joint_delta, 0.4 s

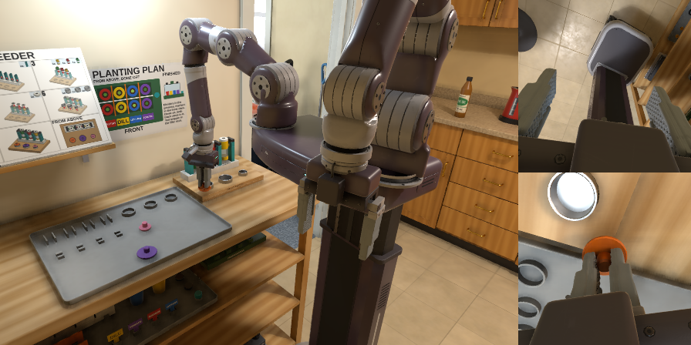R joints 76 59 11 119 -4 -9 72, 133 -475 956, 1 -1 -100, -59 81 -1, 14. L joints 17 -19 41 121 0 37 0, 279 255 1214, -1 0 -100, 29 -96 0, 94. Torso joints 926. Base. Camera 651 559 1538, -54 -73 -42, -81 58 3

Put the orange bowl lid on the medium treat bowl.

R578510433464467592456486 L500500500500499500501500 B500500500
